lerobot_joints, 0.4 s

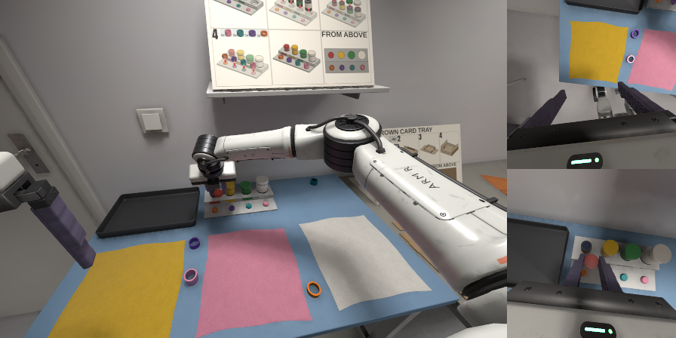R joints 98 18 -108 71 -107 68 75, 674 -137 75, 48 -13 -87, -27 -96 0, 34. L joints 123 45 -98 108 -63 98 -117, 398 189 240, 0 0 -100, 0 -100 0, 128. Torso joints 300. Base. Head -25 32. Camera 151 -38 491, 77 -36 -53, -42 -91 0
{"right_j1.pos": 97.9, "right_j2.pos": 17.6, "right_j3.pos": -108.3, "right_j4.pos": 70.6, "right_j5.pos": -106.7, "right_j6.pos": 67.6, "right_j7.pos": 74.7, "right_grip.pos": 27, "left_j1.pos": 123.1, "left_j2.pos": 44.6, "left_j3.pos": -98.1, "left_j4.pos": 107.6, "left_j5.pos": -63.1, "left_j6.pos": 97.6, "left_j7.pos": -116.8, "left_grip.pos": 100, "t1.pos": 300.2, "forward.pos": 0.0, "left.pos": 0.0, "turn_left.pos": 0.0, "pan.pos": -24.9, "tilt.pos": 32.0}

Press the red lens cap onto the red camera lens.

{"right_j1.pos": 97.2, "right_j2.pos": 14.7, "right_j3.pos": -107.8, "right_j4.pos": 67.3, "right_j5.pos": -106.5, "right_j6.pos": 67.7, "right_j7.pos": 74.3, "right_grip.pos": 0, "left_j1.pos": 123.1, "left_j2.pos": 44.7, "left_j3.pos": -98.1, "left_j4.pos": 107.6, "left_j5.pos": -63.1, "left_j6.pos": 97.6, "left_j7.pos": -116.9, "left_grip.pos": 100, "t1.pos": 300.2, "forward.pos": -0.1, "left.pos": 0.0, "turn_left.pos": 0.0, "pan.pos": -24.7, "tilt.pos": 32.1}
